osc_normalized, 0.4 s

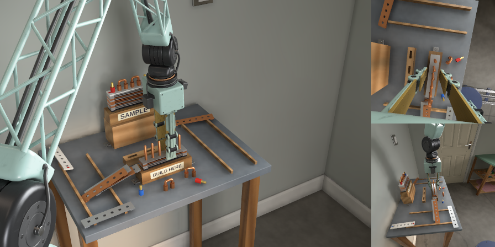R 554 -557 892, 0 -2 -100, -100 0 0, 44. Base. Camera -597 18 1795, 74 -41 -53, -49 -87 -1

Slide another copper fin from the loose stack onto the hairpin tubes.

[-0.001, 0.115, 0.141, -0.036, 0.052, -0.007, 0.50, 0.000, 0.000, 0.000]
